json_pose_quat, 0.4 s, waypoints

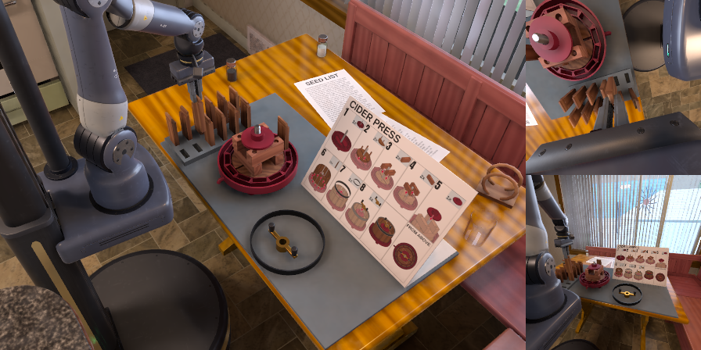R 342 145 997, 0 0 -100, -99 -11 0, 7. Base. Camera -15 -916 1862, 32 60 -73, 88 -48 0
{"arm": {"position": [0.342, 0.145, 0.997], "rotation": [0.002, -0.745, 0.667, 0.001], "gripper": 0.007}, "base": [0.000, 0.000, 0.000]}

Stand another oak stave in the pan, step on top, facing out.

{"arm": {"position": [0.409, 0.047, 1.070], "rotation": [0.001, -0.680, 0.733, 0.003], "gripper": 0.000}}
